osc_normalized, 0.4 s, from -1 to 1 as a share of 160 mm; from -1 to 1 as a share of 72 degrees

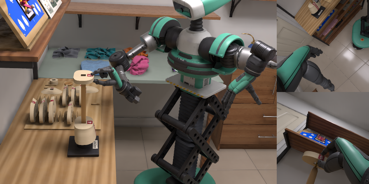R 619 -55 354, 94 -35 3, -3 0 100, 4, tips 15 33 124, 16 60 125, 7 45 63, -10 43 56, -22 42 51. L 338 494 362, -23 27 -93, -60 72 36, 96, tips 15 12 123, 21 -106 124, 4 -106 125, -13 -107 122, -28 -104 102. Base. Camera 1418 1063 910, -63 -66 -41, -74 67 6

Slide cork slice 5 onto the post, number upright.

[-0.003, -0.001, -0.155, -0.004, -0.004, 0.000, 1.00, 0.000, 0.000, 0.000, 0.000, 0.000, 0.000, 0.000, 0.000, 0.000, 0.000, 0.000, 0.000, 0.000, 0.000, 0.000, 0.000, 0.000, 0.000, 0.000, 0.000, 0.000, -1.00, 0.000, 0.000, 0.000, 0.000, 0.000, 0.000, 0.000, 0.000, 0.000, 0.000, 0.000, 0.000, 0.000, 0.000, 0.000, 0.000, 0.000, 0.000]
